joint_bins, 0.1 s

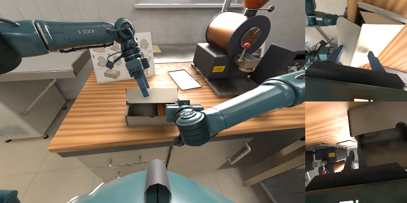R joints 98 29 -111 137 -152 99 110, 441 -93 121, 86 -5 -50, 1 100 -8, 12. L joints 109 24 -105 78 -46 80 -36, 474 40 173, -26 -34 -90, 96 4 -29, 75. Torso joints 391. Base. Head 2 42. Camera 112 3 440, 74 2 -68, 3 -100 0

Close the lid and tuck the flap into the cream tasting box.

133 133 129 126 139 121 113 28 128 128 128 128 128 128 128 174 128 128 128 128 128 128
